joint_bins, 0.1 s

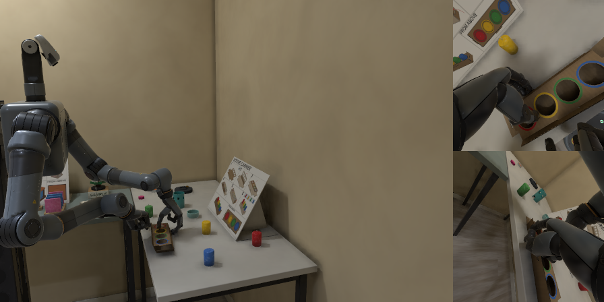R joints -12 31 -50 119 -3 -42 1, 382 -38 33, 26 -3 -97, 59 80 13, 0, tips 35 78 95, 29 110 120, 6 40 65, -13 37 59. L joints 28 16 -52 88 23 -83 49, 491 6 29, -42 5 -90, -89 13 43, 47, tips 17 -15 123, 27 -80 125, 6 -78 125, -13 -40 67. Torso joints 735. Base. Camera 233 -1392 622, 35 92 -18, 93 -36 -1

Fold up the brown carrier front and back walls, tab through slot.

130 128 128 127 130 128 128 0 128 128 128 128 128 128 128 128 128 128 128 128 127 128 128 129 127 128 129 131 128 128 128 128 128 128 128 128 128 128 128 128 128 128 128 128
